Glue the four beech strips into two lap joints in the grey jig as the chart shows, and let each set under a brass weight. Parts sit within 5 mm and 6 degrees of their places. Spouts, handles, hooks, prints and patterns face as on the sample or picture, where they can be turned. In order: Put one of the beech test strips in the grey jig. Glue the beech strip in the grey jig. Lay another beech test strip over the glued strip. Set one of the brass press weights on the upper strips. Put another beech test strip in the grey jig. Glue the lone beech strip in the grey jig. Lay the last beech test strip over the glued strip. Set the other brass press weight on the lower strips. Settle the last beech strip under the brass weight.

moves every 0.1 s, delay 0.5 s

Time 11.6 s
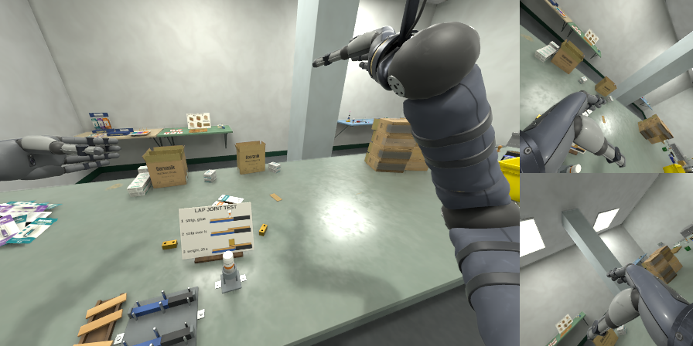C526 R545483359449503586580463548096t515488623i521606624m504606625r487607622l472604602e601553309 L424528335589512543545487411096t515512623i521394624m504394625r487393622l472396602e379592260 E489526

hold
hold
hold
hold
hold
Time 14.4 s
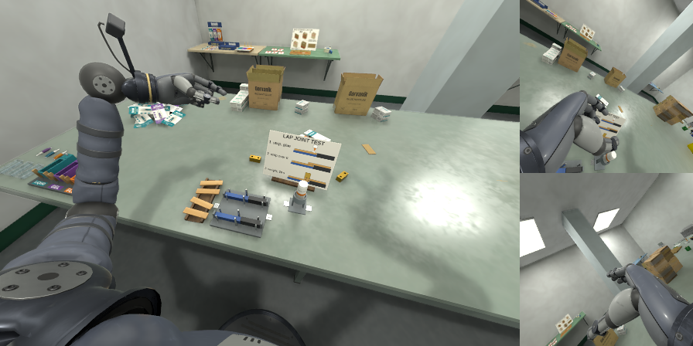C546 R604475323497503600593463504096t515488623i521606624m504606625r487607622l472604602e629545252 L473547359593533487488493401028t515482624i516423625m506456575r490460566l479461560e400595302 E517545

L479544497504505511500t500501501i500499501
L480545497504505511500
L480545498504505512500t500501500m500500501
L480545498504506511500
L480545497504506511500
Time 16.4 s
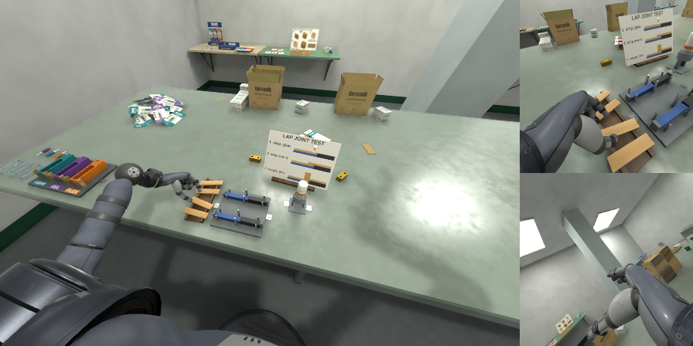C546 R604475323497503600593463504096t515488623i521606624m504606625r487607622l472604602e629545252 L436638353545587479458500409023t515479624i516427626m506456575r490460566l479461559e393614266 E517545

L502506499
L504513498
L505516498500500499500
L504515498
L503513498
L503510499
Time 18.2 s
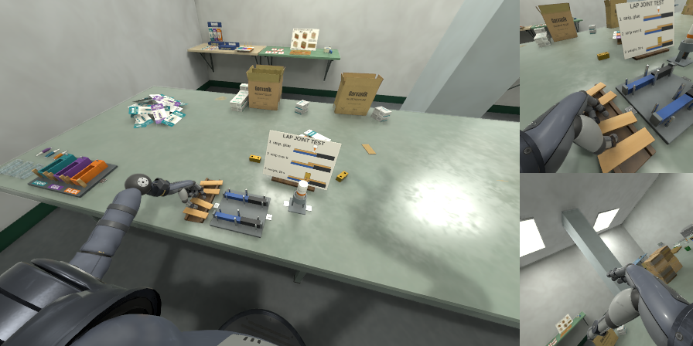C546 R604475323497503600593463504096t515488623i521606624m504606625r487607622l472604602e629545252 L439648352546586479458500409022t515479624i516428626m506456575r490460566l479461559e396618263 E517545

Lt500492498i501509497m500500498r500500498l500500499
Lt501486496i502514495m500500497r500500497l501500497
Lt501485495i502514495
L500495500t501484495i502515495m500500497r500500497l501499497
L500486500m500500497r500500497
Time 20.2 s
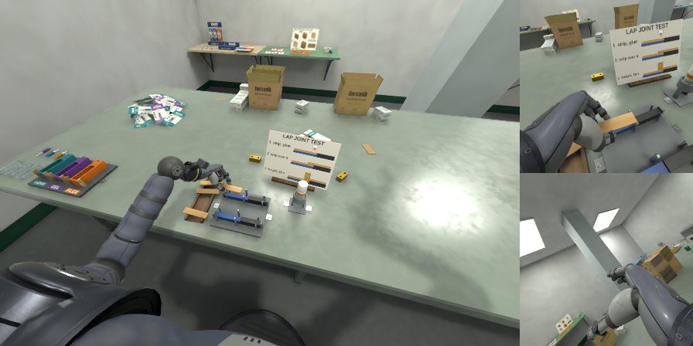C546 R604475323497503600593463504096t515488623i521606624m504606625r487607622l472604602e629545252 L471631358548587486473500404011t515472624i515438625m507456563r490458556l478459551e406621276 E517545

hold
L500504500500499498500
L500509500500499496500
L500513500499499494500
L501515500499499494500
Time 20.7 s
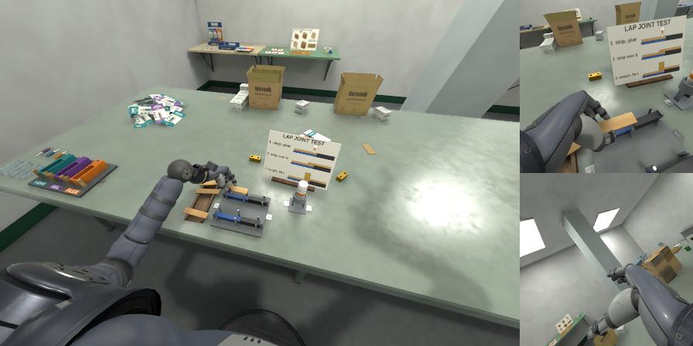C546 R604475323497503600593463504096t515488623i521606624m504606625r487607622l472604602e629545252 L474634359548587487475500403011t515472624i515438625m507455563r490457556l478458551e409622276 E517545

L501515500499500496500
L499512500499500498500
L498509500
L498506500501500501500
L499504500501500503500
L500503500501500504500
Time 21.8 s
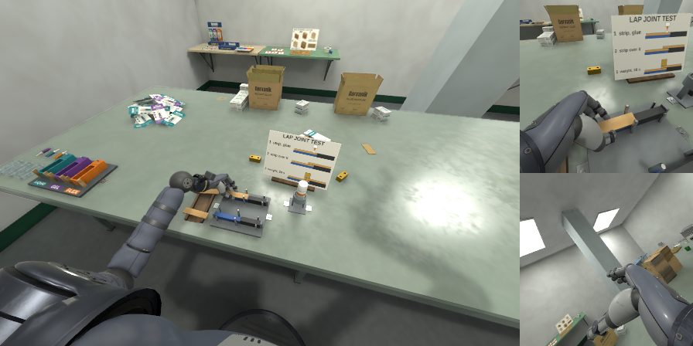C546 R604475323497503600593463504096t515488623i521606624m504606625r487607622l472604602e629545252 L474644359555583487476500403011t515472624i515438625m507455563r490457556l478458551e411625271 E517545

L500500500t500492498i501508498
L500498500t500499500i500500501
L500498500t500502500i500499500
L500497500t500503500i500498499
L500491500t500504500i500497499
L501484500t500507500i500490500m500500502r500501502l500501501
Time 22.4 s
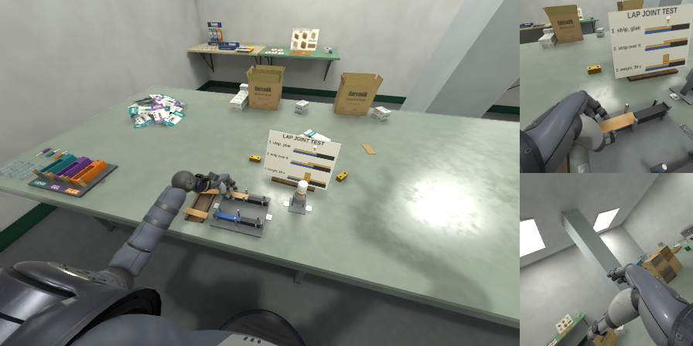C546 R604475323497503600593463504096t515488623i521606624m504606625r487607622l472604602e629545252 L474645359551585488476500403011t515472624i515438625m507455563r490457556l478458551e411625271 E517545

L505475499500499499500t500510500i500487500m500502506r500504503l500500503
L510470498t500507500m500500506r500501505l500501504
L518470497500498499500m500500506r500501503l501503504
L526471496500497498500m500500506r500499505l501502505
L535474494500496498500r500501505
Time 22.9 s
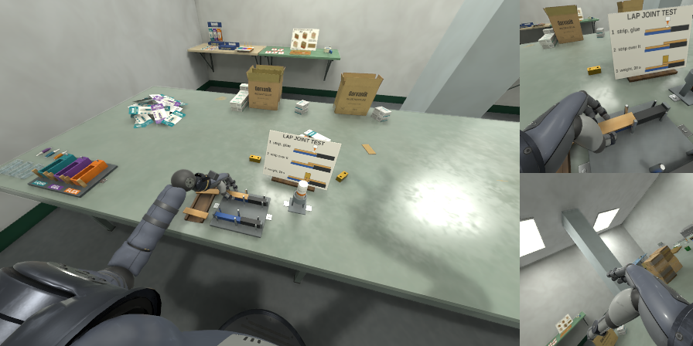C546 R604475323497503600593463504096t515488623i521606624m504606625r487607622l472604602e629545252 L474643359550585488476500403016t515476624i515435625m507455563r490457556l478458551e410625272 E517545

L542477493499495497500r500501505
L546479492499494497500r500500502l500500501
L547481492500494497500r500500501
L546481492500495497500
L546481492499495497500l501500501
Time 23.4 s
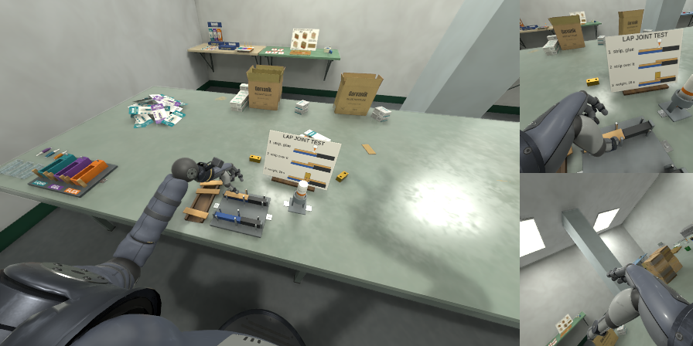C546 R604475323497503600593463504096t515488623i521606624m504606625r487607622l472604602e629545252 L482627358553584490479501402031t515484624i515422625m507456571r490459561l478461556e413624278 E517545

L547483492499494497500
L547485492500494497500e533496514
L544491493500495497500e523493514
L538498494500496498500e515492514
L526504496500498498500e504493512
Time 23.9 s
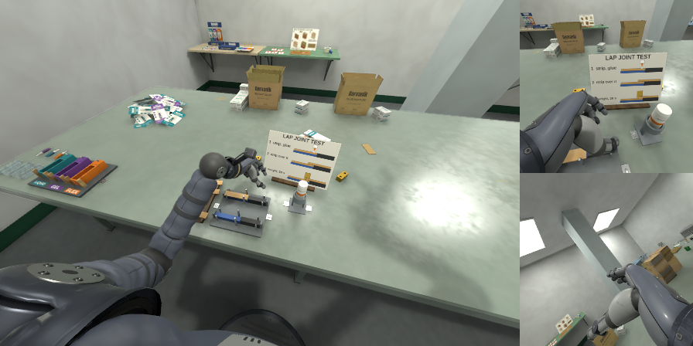C546 R604475323497503600593463504096t515488623i521606624m504606625r487607622l472604602e629545252 L507616354558581495490501401031t515485624i515422625m507456574r490460566l478461559e432627286 E517545

L515507498500499499500e495494508
L506507500e495497504
L502504500e498500500
Le499501499
hold
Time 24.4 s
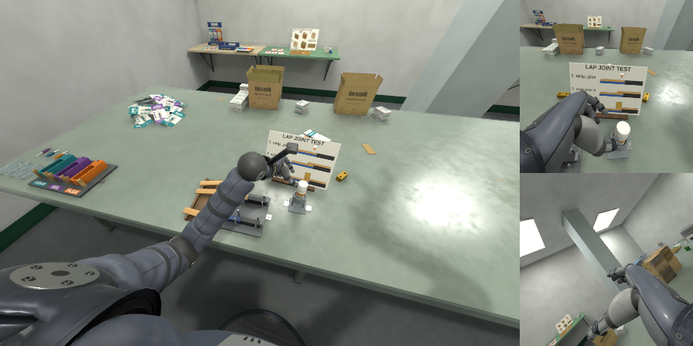C546 R604475323497503600593463504096t515488623i521606624m504606625r487607622l472604602e629545252 L531610350562578500500500400031t515485624i515422625m507456574r490460566l479461560e448624294 E517545

hold
hold
L501507500
L504513500499500499500
L505515500
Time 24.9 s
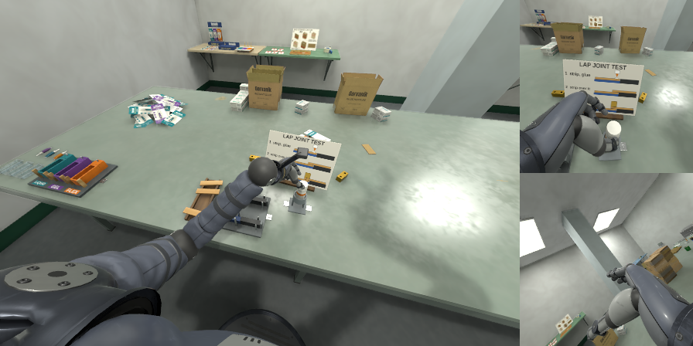C546 R604475323497503600593463504096t515488623i521606624m504606625r487607622l472604602e629545252 L536612350563578501501500400031t515485624i515422625m507456574r490460566l479461560e447623296 E517545

L505515500
L505513500
L504510500
L502507499
L501504500
hold
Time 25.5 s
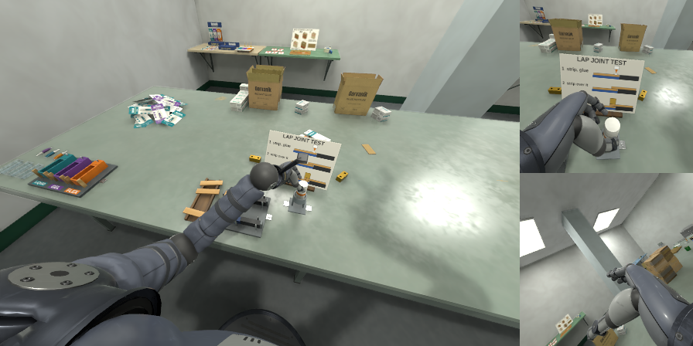C546 R604475323497503600593463504096t515488623i521606624m504606625r487607622l472604602e629545252 L537618350563577500501499400031t515485624i515422625m507456574r490460566l479461560e446624294 E517545

L500500500
hold
hold
Lt500495500i500505500
hold
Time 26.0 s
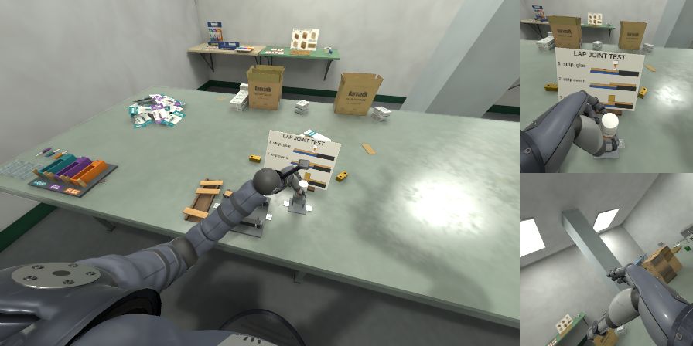C546 R604475323497503600593463504096t515488623i521606624m504606625r487607622l472604602e629545252 L539622350563577500501499400031t515485624i515422625m507456574r490460566l479461560e447626291 E517545

Lt500495500i500505500
Lt500496500i500505500
Lt500496500
Lt500496500i500505500
Lt500496500i500505500
Lt499500500i500501500
Lt500495499i500505499r500500499l500500499
Lt500490498i501509498m500500497r500500497l500500497
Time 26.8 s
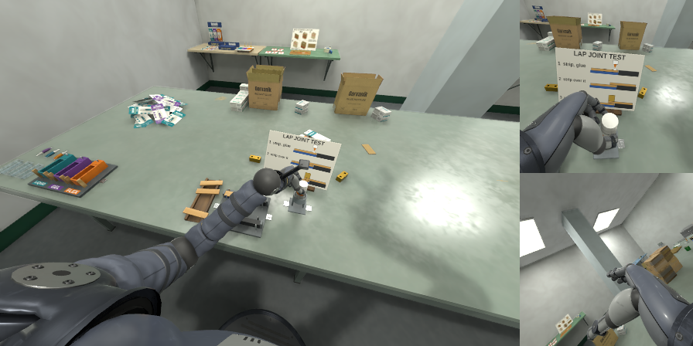C546 R604475323497503600593463504096t515488623i521606624m504606625r487607622l472604602e629545252 L539622350563577500501499400022t515479624i515428625m507456574r490460566l479461560e447626291 E517545

Lt501487497i501512497
Li502512497m500500497r500500497l501500497
L500495500t501486497i502513497m500500497r500500497l501499497
L500488500m500500497
L500478500t501487497m500500497r500500497l500500498e504493511
L500470499m500500497r500500497l500500498e503487519
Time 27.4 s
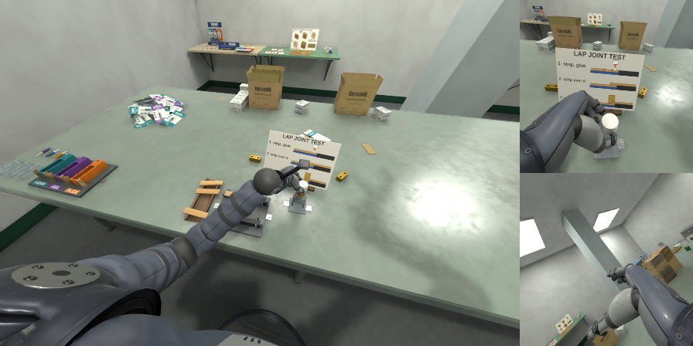C546 R604475323497503600593463504096t515488623i521606624m504606625r487607622l472604602e629545252 L539622350563577500501499400018t515476624i515431625m507456573r490460565l479461559e447626291 E517545

L497466500e502486521
L492467501m500500497r500499498l500499498e502487517
L483472502e495491512
L472479503e484494507
L461488504m500499498r499499499l500499499e473498501
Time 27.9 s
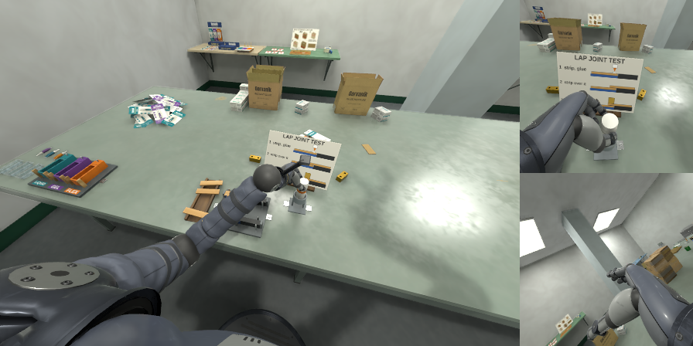C546 R604475323497503600593463504096t515488623i521606624m504606625r487607622l472604602e629545252 L539617350563577500501499400016t515475624i515432625m507456568r490460561l479460554e448624294 E517545

L454495505e464500495
L451501505e459501490
L451503505t502487497r500499499e458500486
L451505505e458499483
L451506505501499501500e458497481
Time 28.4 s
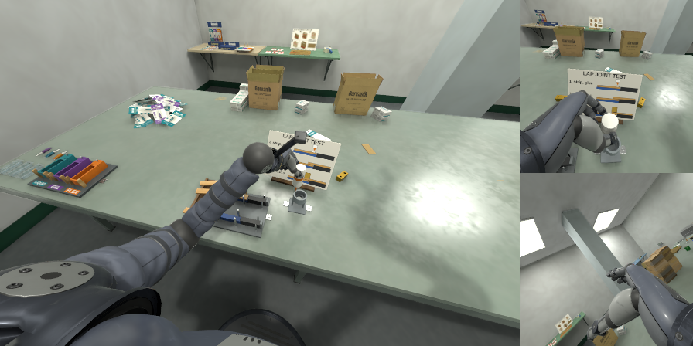C546 R604475323497503600593463504096t515488623i521606624m504606625r487607622l472604602e629545252 L531601351563577500501500400016t515475624i515432625m507456564r490459558l479459552e445618302 E517545

L454507505e462496479
L459509505500500500500
L469511504
L482511502
L492508501
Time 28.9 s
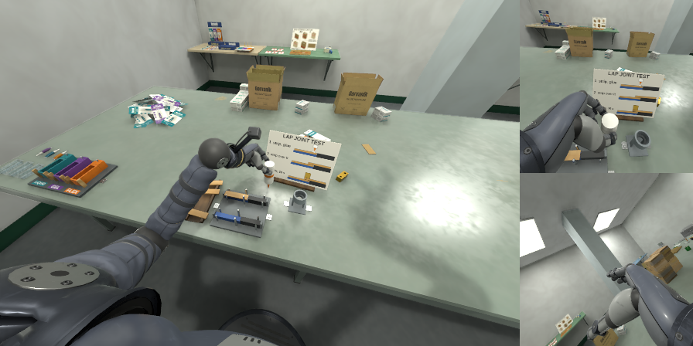C546 R604475323497503600593463504096t515488623i521606624m504606625r487607622l472604602e629545252 L505601353563577500501500400017t515475624i515432625m507455563r490458556l478458551e424618296 E517545

L497506501
L499503500
hold
hold
hold
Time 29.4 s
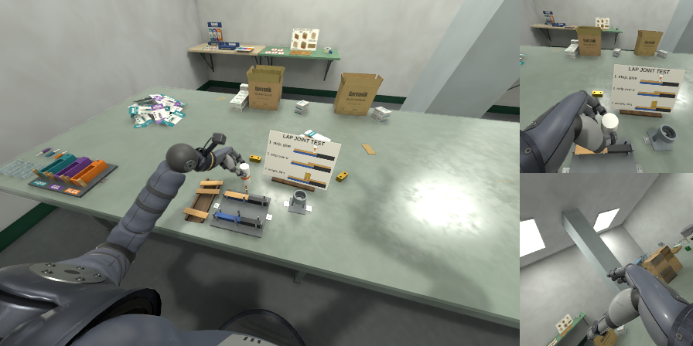C546 R604475323497503600593463504096t515488623i521606624m504606625r487607622l472604602e629545252 L486607356563577501501500400017t516475624i515432625m507455563r490458556l478458551e408617285 E517545

L500506500
L500512499499500501500
L500516499
L500516500
L500514500
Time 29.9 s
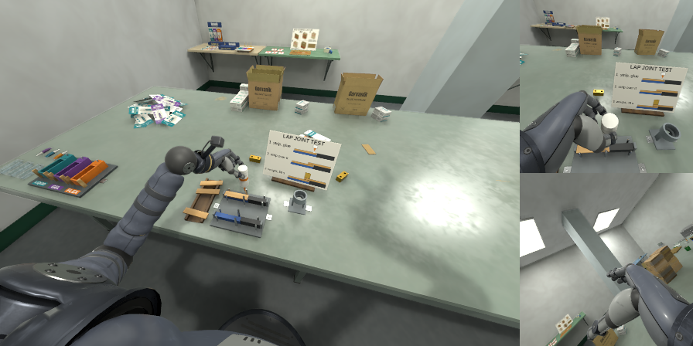C546 R604475323497503600593463504096t515488623i521606624m504606625r487607622l472604602e629545252 L485608356563578501502500400017t516475624i515432625m507455563r490458556l478458551e407617284 E517545

L500511500
L500507500
L500503500
L499501500
L497500501
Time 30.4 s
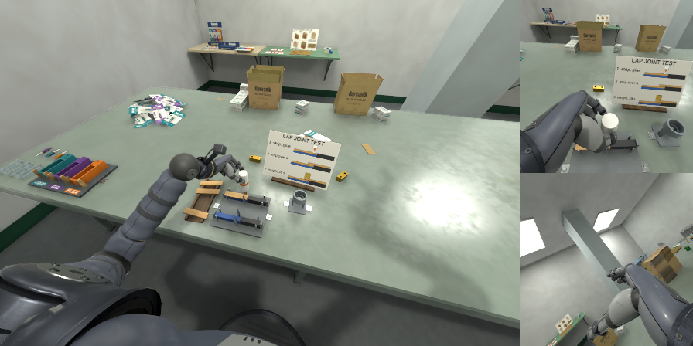C546 R604475323497503600593463504096t515488623i521606624m504606625r487607622l472604602e629545252 L485615356562578500501499400017t516475624i515432625m507455563r490458556l478458551e407619281 E517545

L496499502
L495499502
L495500502
L497499502
L499491501
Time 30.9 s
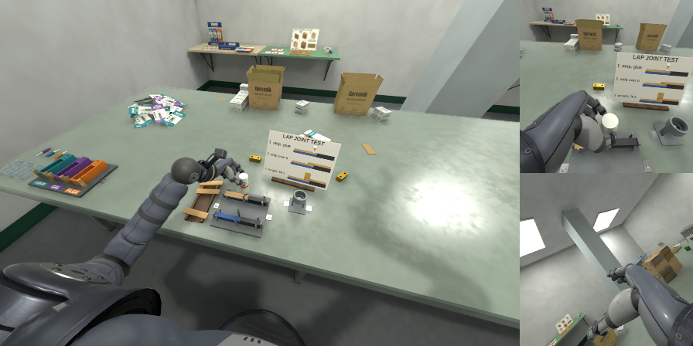C546 R604475323497503600593463504096t515488623i521606624m504606625r487607622l472604602e629545252 L485618356562578500502499400017t516475624i515432625m507455563r490458556l478458551e407620279 E517545

L500482500
L504473499
L509469498
L520473497
L532480496
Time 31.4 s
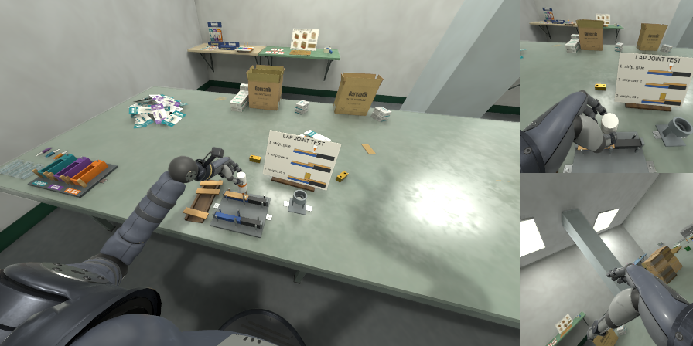C546 R604475323497503600593463504096t515488623i521606624m504606625r487607622l472604602e629545252 L483618357562578500502499400017t516475624i515432625m507455563r490458556l478458551e406619279 E517545

L543487495500501499500
L549492494
L551496494
L552498493
L552499493
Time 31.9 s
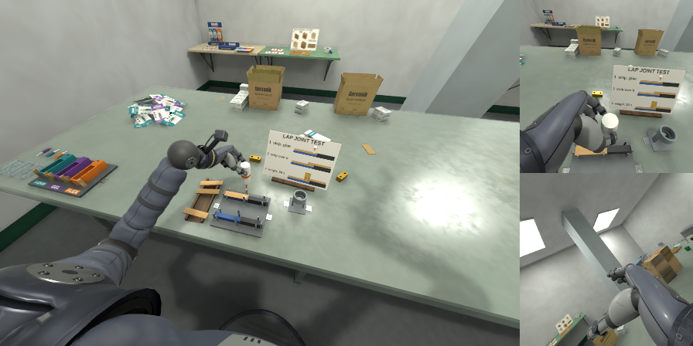C546 R604475323497503600593463504096t515488623i521606624m504606625r487607622l472604602e629545252 L489604356562578501502499400017t516475624i515432625m507455563r490458556l478458551e409616288 E517545

L551500493
L547503494
L541505495
L528507496
L515508497
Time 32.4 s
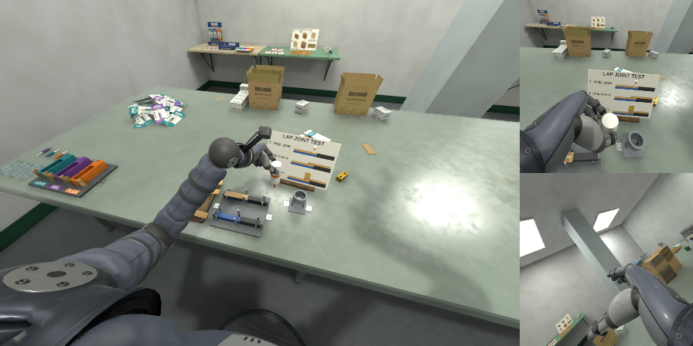C546 R604475323497503600593463504096t515488623i521606624m504606625r487607622l472604602e629545252 L517601353563578500501499400017t516475624i515432625m507455563r490458556l478458551e430618299 E517545

L506507499
L501505500
hold
hold
hold
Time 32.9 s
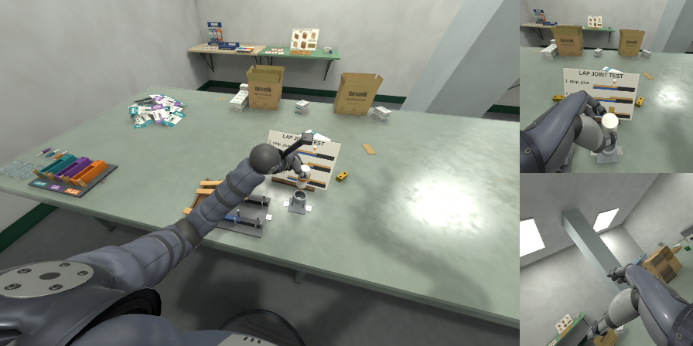C546 R604475323497503600593463504096t515488623i521606624m504606625r487607622l472604602e629545252 L538604350563578500501499400017t516475624i515432625m507455563r490458556l478458551e449618302 E517545

L500506500
L500513501e494504496
L499519501e492506494
L499521500t500487497r500499499e492507491
L500522500e493507489
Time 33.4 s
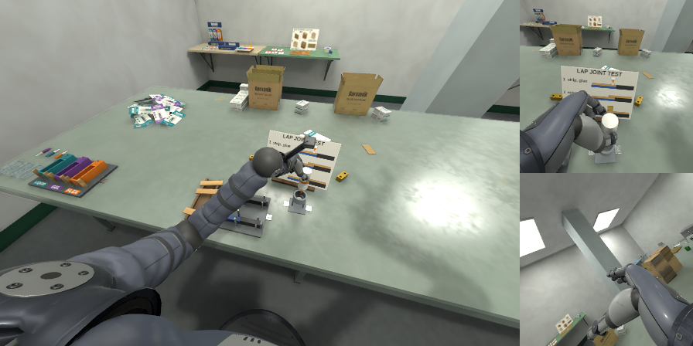C546 R604475323497503600593463504096t515488623i521606624m504606625r487607622l472604602e629545252 L539605350563578500501499400017t516475624i515432625m507455563r490458556l478458551e450619301 E517545

L500522500e493507490
L500520499e494506491
L500516500e496505493
L500510500e498503496
L500504500e499501498
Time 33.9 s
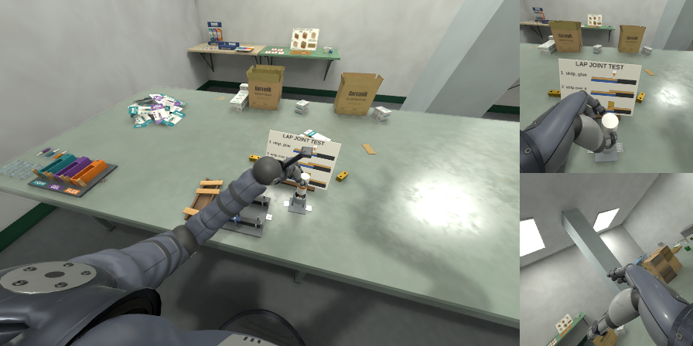C546 R604475323497503600593463504096t515488623i521606624m504606625r487607622l472604602e629545252 L539614350563578500501499400017t515475624i515432625m507455563r490457556l478458551e447621298 E517545

Le499500499
L500503500499499500500
hold
hold
L500500500500500500500t500490498i501510498
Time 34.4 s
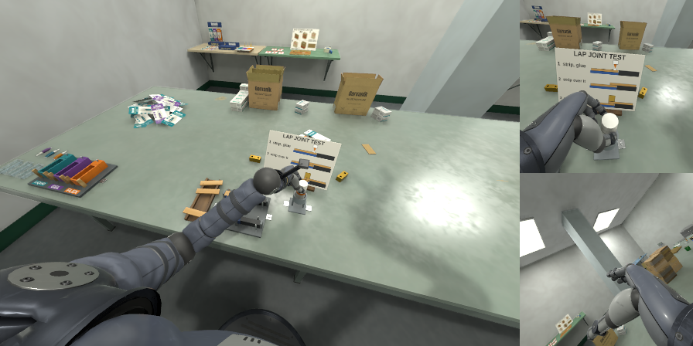C546 R604475323497503600593463504096t515488623i521606624m504606625r487607622l472604602e629545252 L539622350563577500501500400017t515475624i515432625m507455563r490457556l478458551e445624294 E517545

L500498499t500497499i500503499
Lt500501500i500499500
L500497500t500502500i500498500
L500490500t500503500i500497500
L499481500t500504500i500496500
L492475503500500501500t500506500i500493500m500501505r500502504l500500503
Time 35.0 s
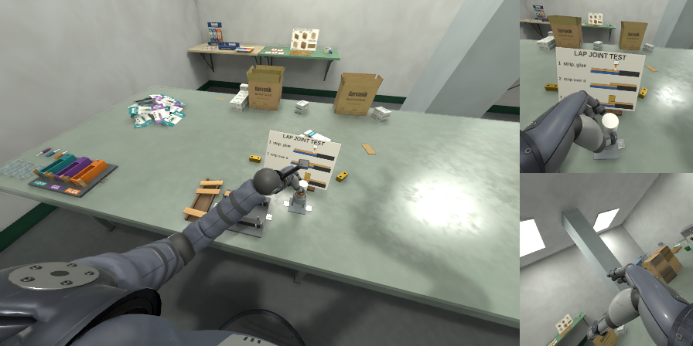C546 R604475323497503600593463504096t515488623i521606624m504606625r487607622l472604602e629545252 L539622350564577500501499400017t515475624i515432626m507455563r490457556l478458551e445624294 E517545

L482474505500500503500i500495500m500502507r500501504l500501503
L468483510500500505500m500501508r500502507l501502506
L457494513500500506500m499500506
L452504515500500507500m499500504r500500504l500500503e463492503
L450510515500500508500m500500503r500500502l500500502e460491499
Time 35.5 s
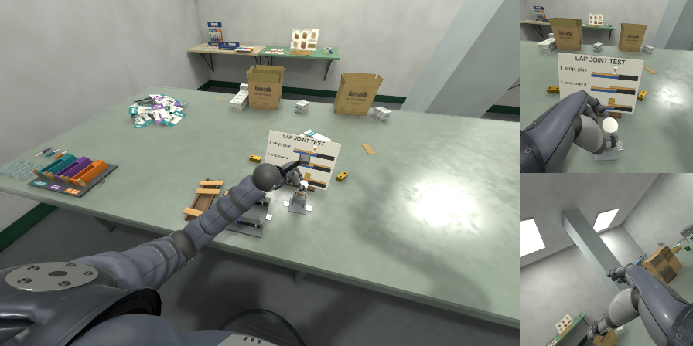C546 R604475323497503600593463504096t515488623i521606624m504606625r487607622l472604602e629545252 L538616350563577500501499400024t515480624i515427626m507455563r490457556l478458551e446623295 E517545

L450512516500500508500r500500502e461492496
L451513515500500507500m500500501e462491493
L450513515500500507500r500500502l500500501
L450512515500500508500
L450513515500500508500
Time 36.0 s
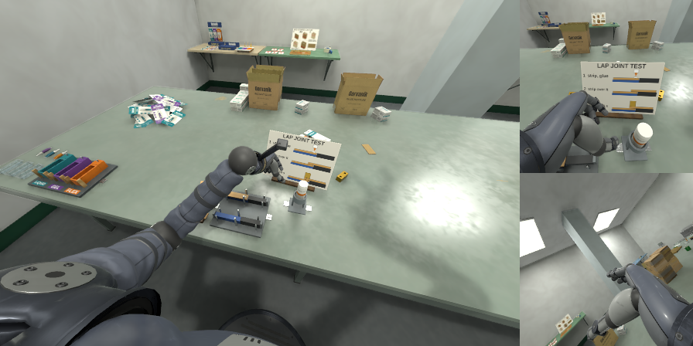C546 R604475323497503600593463504096t515488623i521606624m504606625r487607622l472604602e629545252 L517612357555584501502500400029t515484624i515423625m506457573r490459564l478460557e435618300 E517545

L450513516500499508500
L450513516500499508500l501501500
L451513515500500508500
L451514515500500507500
L451514515500500507500
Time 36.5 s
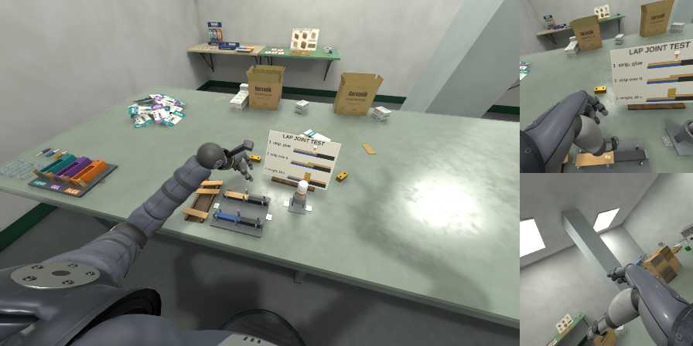C546 R604475323497503600593463504096t515488623i521606624m504606625r487607622l472604602e629545252 L489619365542591501502500400029t515484624i515423625m506457574r490459566l478460559e414613296 E517545

L456518514500500507500
L463521512500499506500
L476521508500499504500
L488517504
L496511502500500501500
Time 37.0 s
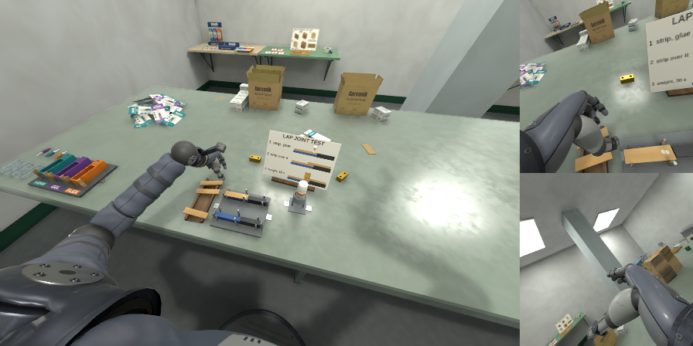C546 R604475323497503600593463504096t515488623i521606624m504606625r487607622l472604602e629545252 L461627374529596501502500400029t515484624i515423625m506457574r490460566l479461559e399606290 E517545

L499506500
hold
hold
L501500500
hold
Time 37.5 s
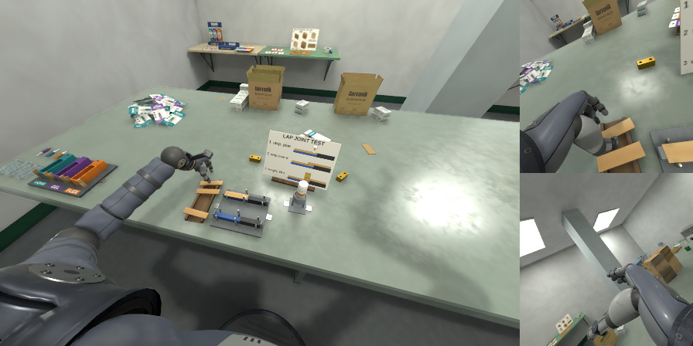C546 R604475323497503600593463504096t515488623i521606624m504606625r487607622l472604602e629545252 L447637379522598500503500400029t515484624i515423625m506457574r490460566l479461559e393603287 E517545

hold
hold
L500507500t500498500i500502500
L501513500t500493499i500506499m500500499r500500499l500500499
L502516500500500501500t500498500i500502500m500500501l500499500
L502516500t500494499i500506499m500500499
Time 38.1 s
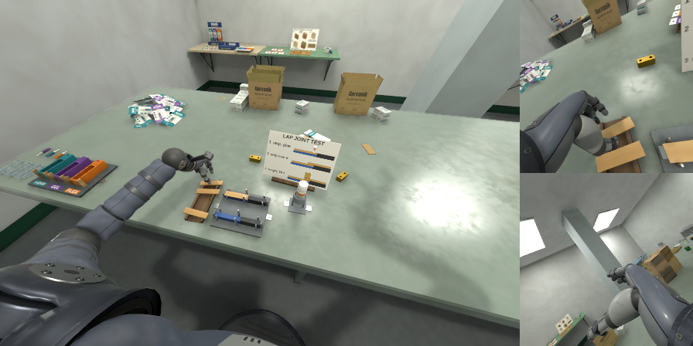C546 R604475323497503600593463504096t515488623i521606624m504606625r487607622l472604602e629545252 L447638379521598500503500400029t515484624i515423625m506457574r490460566l479461559e394604287 E517545

L502514500t500500501i500501500m500500501l500500501
L501511500t500497500i500504500m500500499
L500507500t500502500i500498500m500500501
L500504500t500501500i500499500r500500501
hold
hold
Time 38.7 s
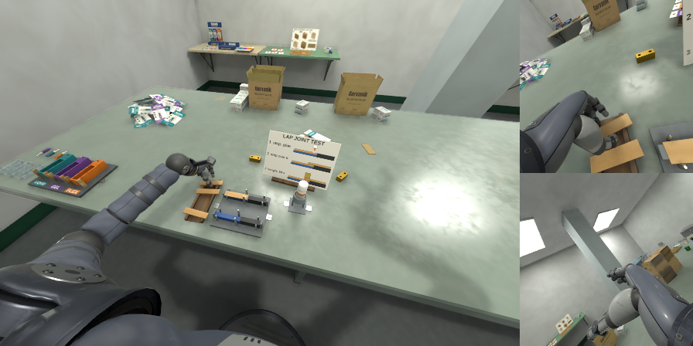C546 R604475323497503600593463504096t515488623i521606624m504606625r487607622l472604602e629545252 L447645379520598500503500400023t515480624i515427625m506457574r490460566l479461559e395606286 E517545

hold
Lt500495500i500503500
hold
Lt500495500i500503500
Lt500496500i500503500
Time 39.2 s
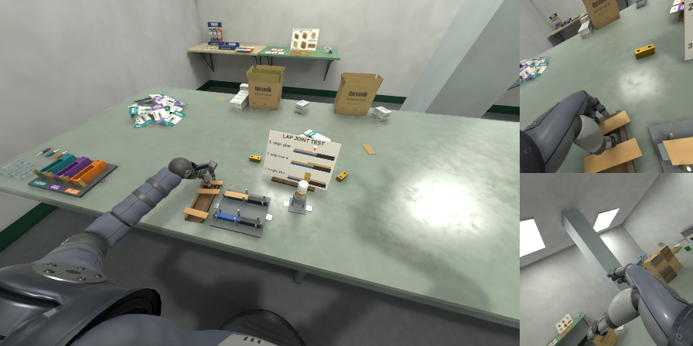C546 R604475323497503600593463504096t515488623i521606624m504606625r487607622l472604602e629545252 L448648379520598501503500400022t515479624i515428625m506457574r490460566l479461560e396607285 E517545

Lt500496500i500503500
Lt500496500i500503500
Lt500496500i500503500
Lt499496500i499503500
Lt500498499i500502499
Lt501493498i501507498m500500498r500500498l500500498
Lt502488496i502512497m500500497r500500497l501500497
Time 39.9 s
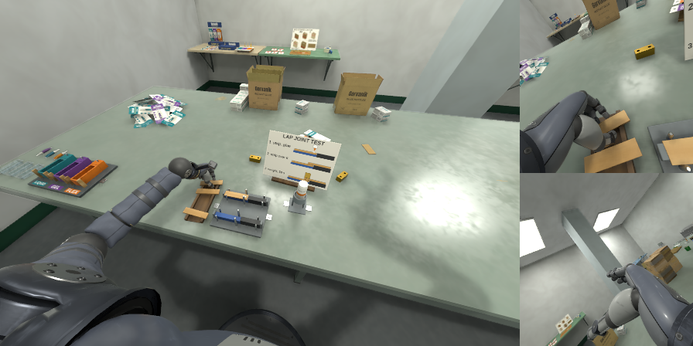C546 R604475323497503600593463504096t515488623i521606624m504606625r487607622l472604602e629545252 L448648379520598501503500400014t515473624i516432625m506457574r490460566l479461560e396607285 E517545

Lt501487496i501513497m500500497
L500495500m500500497r500500497l501499497
L500487500m500500497r500500497
L502478499m500500497l500500498
L505470497500501500500m500500497r500500497l500500498
L512469493500502500500
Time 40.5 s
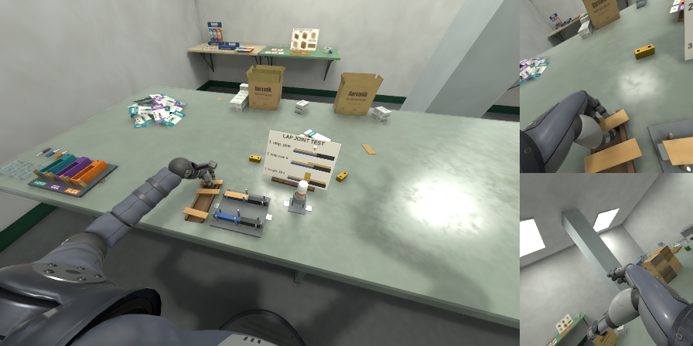C546 R604475323497503600593463504096t515488623i521606624m504606625r487607622l472604602e629545252 L448648379520598501503500400009t515469624i516434625m506457573r490460565l479461558e396607285 E517545

L522474489500504500500i502513496m500500497r500500497l500499498
L532481484500505500500
L540488479500506500500m500500497r500499498l500499498
L545494477500508499500e513507508
L546497476500508499500
